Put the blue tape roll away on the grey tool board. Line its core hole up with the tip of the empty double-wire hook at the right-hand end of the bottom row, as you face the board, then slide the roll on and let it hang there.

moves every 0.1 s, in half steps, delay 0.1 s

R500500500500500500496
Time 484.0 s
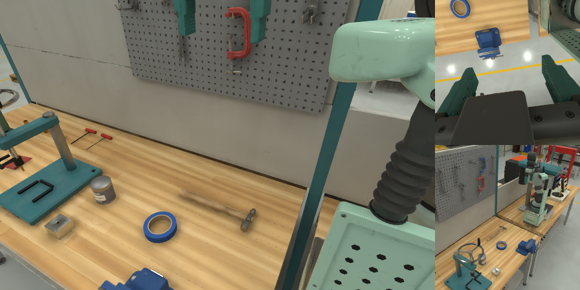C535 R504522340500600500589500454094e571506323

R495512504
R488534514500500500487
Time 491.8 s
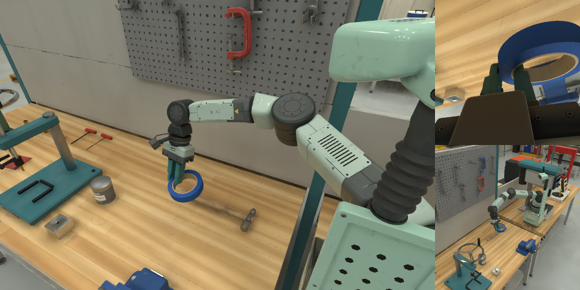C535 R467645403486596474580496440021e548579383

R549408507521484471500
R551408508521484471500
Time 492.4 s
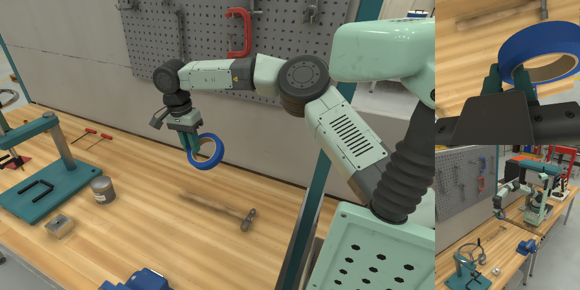C535 R484616405520598499585482451021e547555374

R557414509521486471500
R560418509521486471500
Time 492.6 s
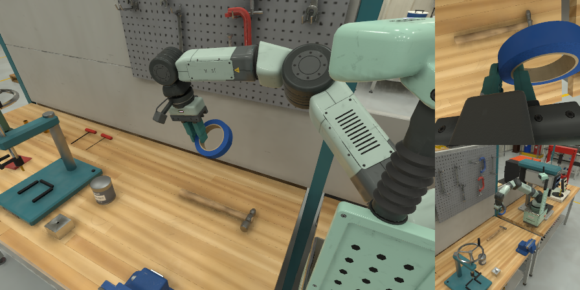C535 R491606406530595508586476454021e547548370

R561416510521484471500
R560416511523484472500e512438454
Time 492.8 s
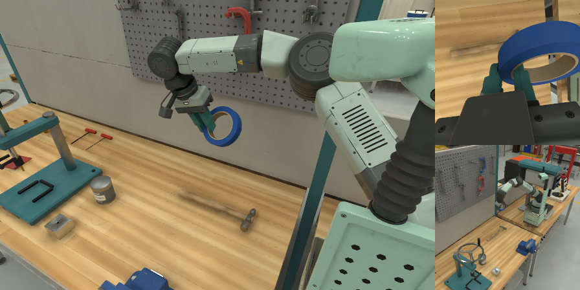C535 R499595407542589520585469458021e550539365

R560418511523486472500e514438448
R560418511521486471500e512438442
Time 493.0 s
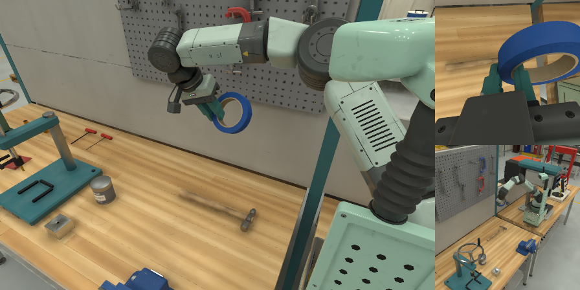C535 R505586409549582530584464460021e551532359

R564420513521486471500e518446448
R562420512521484471500e526452455
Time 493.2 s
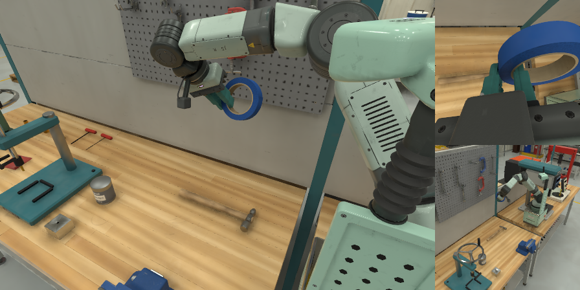C535 R511579410555575537582459461021e552529356

R562420512521484471500
R566418514523486472500
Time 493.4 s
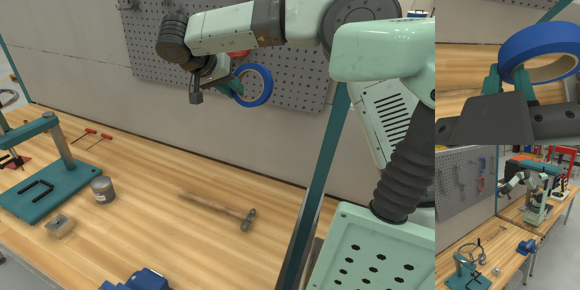C535 R517571411560566546580454462021e555524351

R571416517522486473500
R572416518517488478500
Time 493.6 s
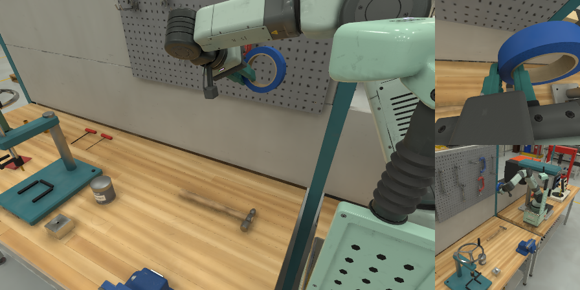C535 R525562413563555555577449462021e559519346

R577412519513492482500
R576420520510494487500
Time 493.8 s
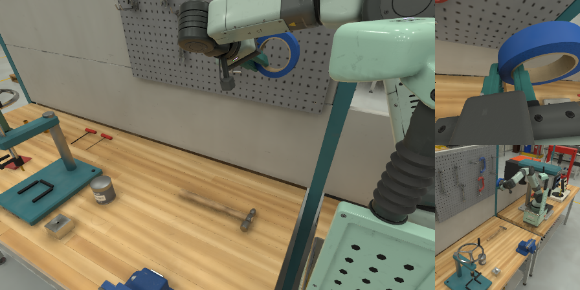C535 R533553415565547560575445463021e564514340

R561440519
R541460512502498497500
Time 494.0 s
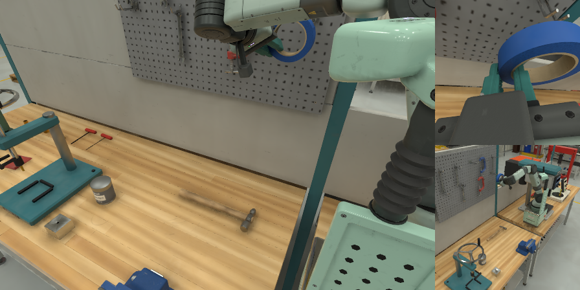C535 R541545417565542563573443462021e568511335

R521478507501500498500
R508492502
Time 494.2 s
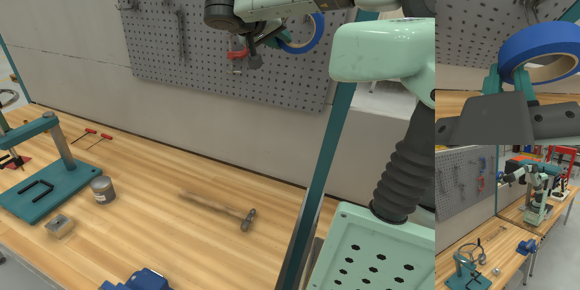C535 R545541418565542563573443463021e571509332

hold
hold
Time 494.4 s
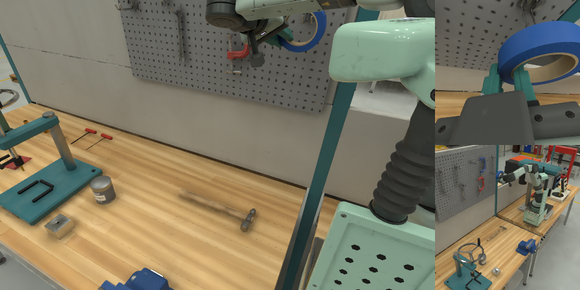C535 R545541418566542563573443462021e571509331

R509500517
R517502535
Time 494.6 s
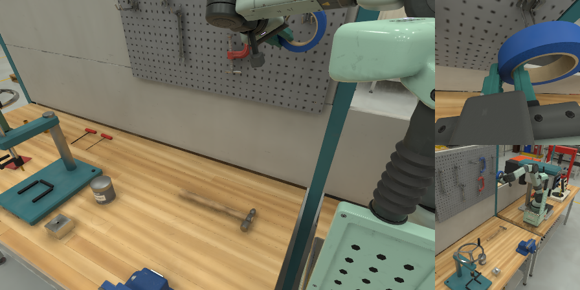C535 R545541418565542563573443462021e571509331

R523502545
R524502546
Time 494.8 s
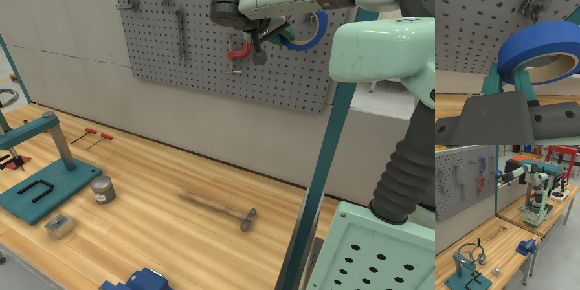C535 R548541424566542563573443462021e572510334

R527504545
R526510543
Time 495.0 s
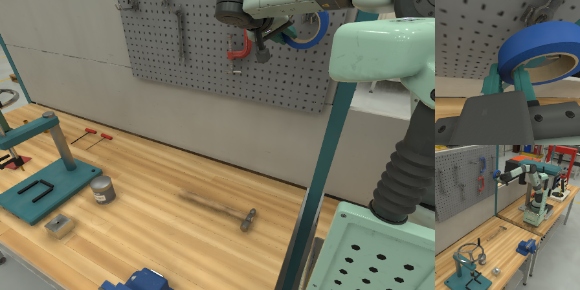C535 R550541428566542563573443462021e572511336

R521526532
R516536521
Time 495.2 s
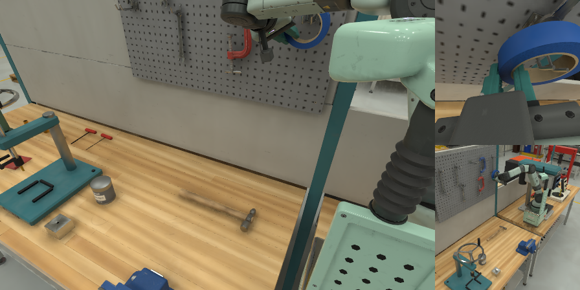C535 R553543432566542563573443462021e573512338

R508534509
R502524501
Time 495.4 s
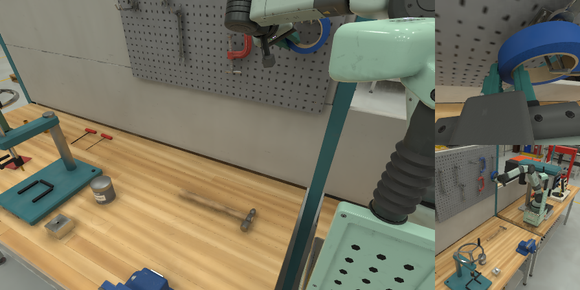C535 R555548434566541563573443462021e573513340

R498512499
R500504500
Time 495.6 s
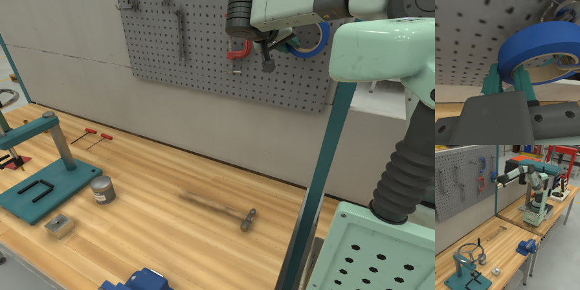C535 R555549434566541563573443462021e573513340

R500502500
hold
R500502500500500500517
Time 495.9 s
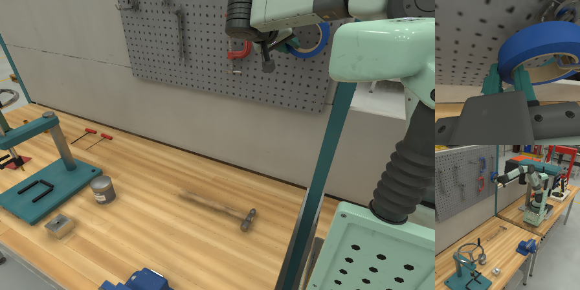C535 R555549434566541563572442462021e573513340

hold
hold
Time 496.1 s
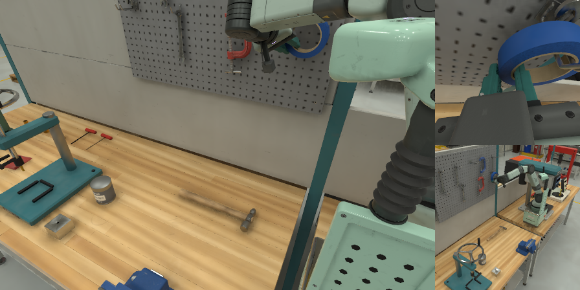C535 R555549434566541563572442462037e573513340

hold
R497498498499500502505
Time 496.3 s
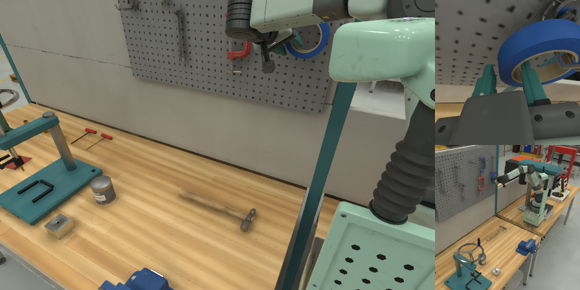C535 R555549434566541563572442462038e573513340

R488492489
R476484477500500500508
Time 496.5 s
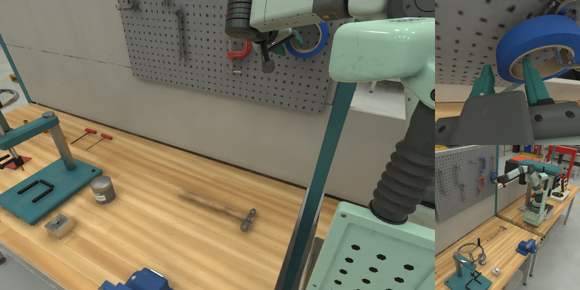C535 R554549433565542563573443462043e573513340

R463476463
R454470455500500500506
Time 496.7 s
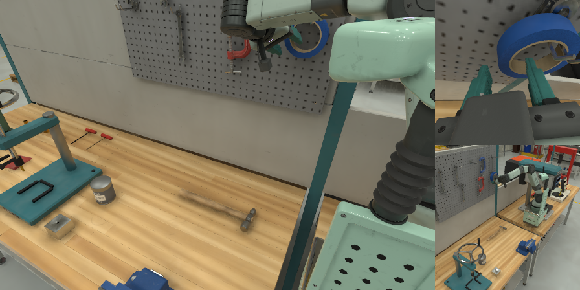C535 R551547431566542563573443462051e572512339

R446466449
R444464445
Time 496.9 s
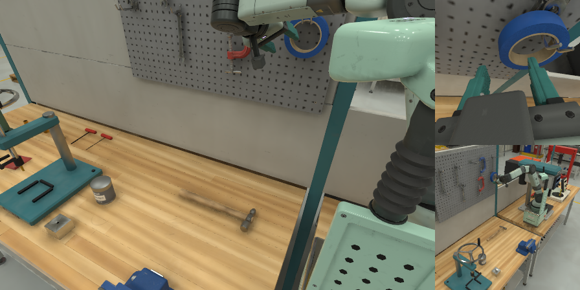C535 R546543426565542563573443462057e571512337

R452470454
R468482471
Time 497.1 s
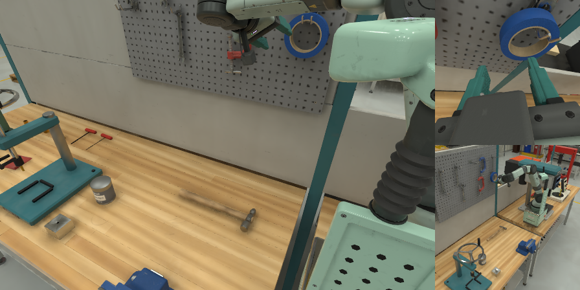C535 R540540420565542563573443463057e568511336

R486490485
hold
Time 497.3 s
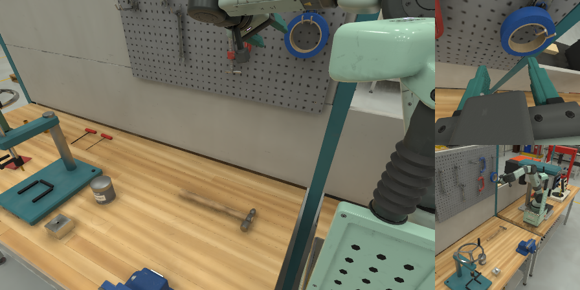C535 R537538417565542563573443463057e567511335

R500500500
hold
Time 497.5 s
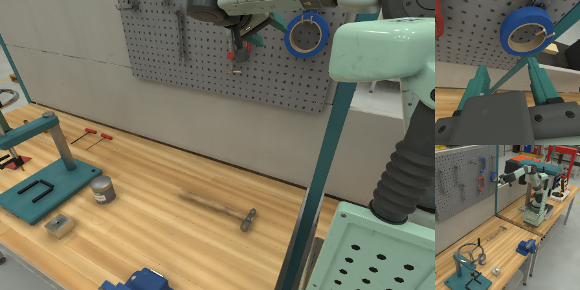C535 R537538417565542563573443463057e566511335

hold
hold
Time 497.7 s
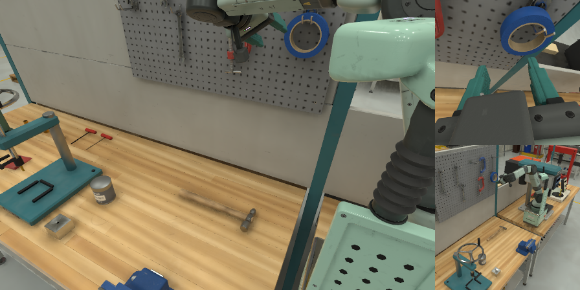C535 R537538417565542563573443463057e566511335

hold
hold
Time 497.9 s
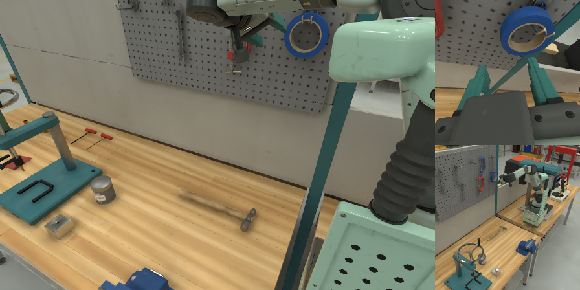C535 R537538417565542563573443462057e566511335

hold
hold
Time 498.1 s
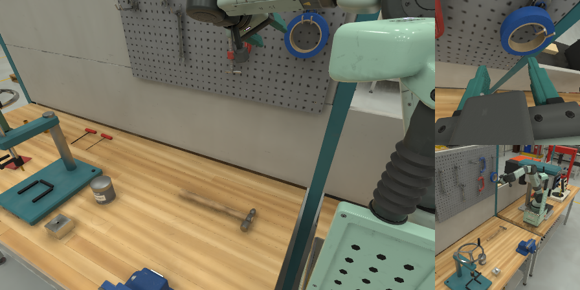C535 R537538417565542563573443462057e566511335

done
